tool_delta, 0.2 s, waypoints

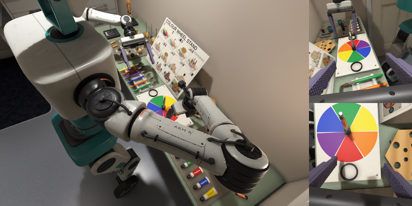R 143 713 432, -8 96 26, 96 0 29, 118. L -60 621 699, 34 47 -81, -92 0 -39, 128. Base. Camera 787, 2 82 58, 100 -2 0

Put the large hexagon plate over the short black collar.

R486548496495519514504 L500500500 B500500500
